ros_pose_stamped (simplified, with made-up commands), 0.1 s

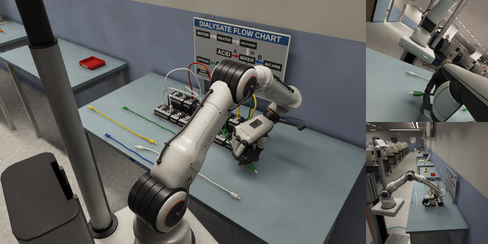R 497 135 42, -25 -1 -97, -96 17 24, 0, tips 25 55 155, 27 75 157, 9 61 100, -14 57 89, -30 56 80. Base. Camera -137 -444 836, 44 69 -57, 83 -56 -5
pose: {position: {x: 0.4968, y: 0.1348, z: 0.0423}, orientation: {x: 0.641, y: -0.757, z: -0.077, w: 0.098}}
gripper: {position: 0.0000}
thumb: {thumb_x: 0.0253, thumb_y: 0.0547, thumb_z: 0.1546}
index: {index_x: 0.0271, index_y: 0.0754, index_z: 0.1568}
middle: {middle_x: 0.0093, middle_y: 0.0610, middle_z: 0.0999}
ring: {ring_x: -0.0136, ring_y: 0.0572, ring_z: 0.0889}
little: {little_x: -0.0296, little_y: 0.0563, little_z: 0.0800}
base: {forward: 0.0000, left: 0.0000, turn_left: 0.000}

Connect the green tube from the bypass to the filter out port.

pose: {position: {x: 0.4970, y: 0.1347, z: 0.0536}, orientation: {x: 0.641, y: -0.757, z: -0.078, w: 0.100}}
thumb: {thumb_x: 0.0266, thumb_y: 0.0737, thumb_z: 0.1449}
index: {index_x: 0.0302, index_y: 0.0571, index_z: 0.1461}
middle: {middle_x: 0.0093, middle_y: 0.0609, middle_z: 0.0960}
ring: {ring_x: -0.0146, ring_y: 0.0572, ring_z: 0.0850}
little: {little_x: -0.0286, little_y: 0.0567, little_z: 0.0771}
